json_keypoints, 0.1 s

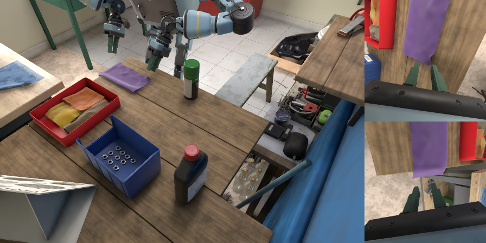R 396 -104 57, 59 2 -81, 81 -7 58, 28. L 458 148 56, 57 -26 -78, -76 21 -62, 27. Base. Camera 1281 628 750, -61 -24 -75, -36 93 -1
{"right": {"points": [325.5, -106.4, 154.7, 376.4, -102.7, 43.5, 415.0, -106.2, 71.3]}, "left": {"points": [389.8, 178.8, 150.2, 440.0, 152.8, 41.7, 475.7, 142.9, 70.9]}, "base": [0.0, 0.0, 0.000]}

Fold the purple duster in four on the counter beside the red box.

{"right": {"points": [340.4, -122.7, 165.6, 383.3, -116.1, 51.2, 423.7, -114.1, 76.4]}, "left": {"points": [390.0, 180.2, 165.7, 436.9, 154.9, 55.5, 473.5, 144.8, 83.6]}}
